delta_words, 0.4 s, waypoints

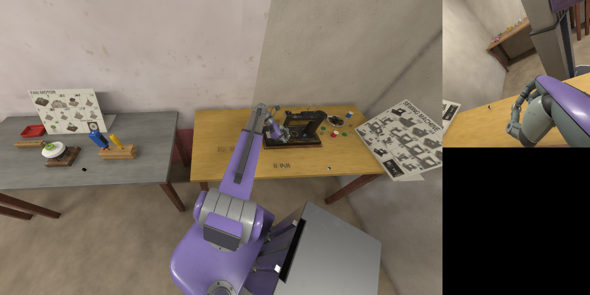R 395 701 606, 91 42 -2, -13 25 -96, 0, tips 18 34 104, 18 61 104, 7 33 70, -8 28 65, -16 31 56. Base. Head -55 53. Camera 1669, 0 80 60, 100 0 0

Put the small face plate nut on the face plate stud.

R left 42 up 23 away 102 tipnear 14 ccw 11 tipright 18 open 1t500505497i501493497m500500500r500500499l501500501 B500500500
